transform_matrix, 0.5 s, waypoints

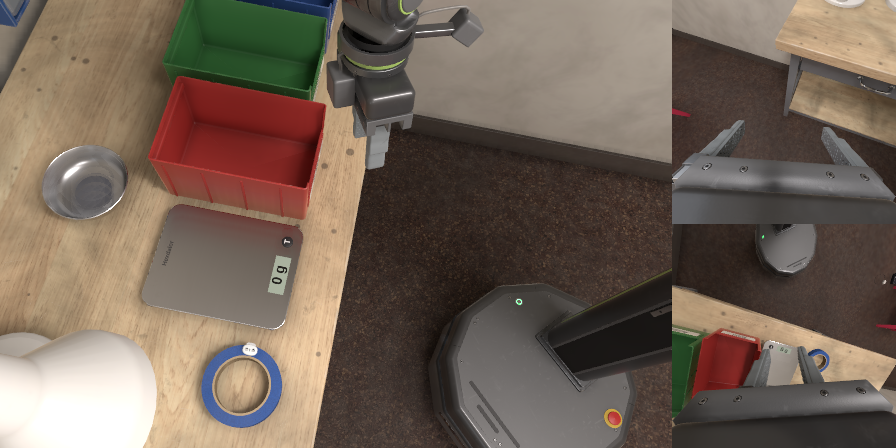R 394 -444 1192, 7 20 -98, 33 92 21, 38. L 623 241 1018, 57 -31 -76, -49 -87 -1, 110. Camera 635 -218 1735, -26 -28 -92, -82 56 6
right matrix: -0.941 0.332 0.066 0.394 0.338 0.920 0.199 -0.444 0.005 0.209 -0.978 1.192; gripper: 0.038
left matrix: 0.664 -0.488 0.567 0.623 -0.378 -0.873 -0.308 0.241 0.646 -0.010 -0.763 1.018; gripper: 0.110

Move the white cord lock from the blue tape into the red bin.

right matrix: -0.722 0.677 0.145 0.436 0.677 0.647 0.351 -0.427 0.144 0.352 -0.925 1.147; gripper: 0.036
left matrix: 0.663 -0.487 0.568 0.624 -0.376 -0.873 -0.311 0.244 0.647 -0.007 -0.762 1.017
